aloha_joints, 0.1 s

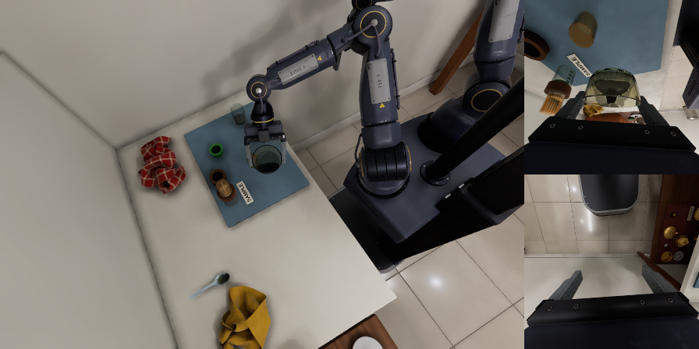R joints -26 34 8 90 -23 70 43, 445 -21 970, 0 0 -100, 0 100 0, 110. L joints -34 66 -100 104 19 70 90, 290 440 935, -52 30 -80, -50 -87 0, 95. Torso joints 459. Base. Camera -77 616 1667, 41 -17 -90, -54 -83 -9
[-0.597, 1.143, -1.750, 1.823, 0.333, 1.218, 1.570, 0.86, -0.447, 0.588, 0.142, 1.563, -0.397, 1.221, 0.753, 1.00, 0.459, 0.000, 0.000, 0.000]

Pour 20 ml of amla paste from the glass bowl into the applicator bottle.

[-0.552, 1.153, -1.781, 1.929, 0.297, 1.147, 1.557, 0.76, -0.447, 0.589, 0.142, 1.562, -0.397, 1.221, 0.753, 1.00, 0.459, 0.000, 0.000, 0.000]
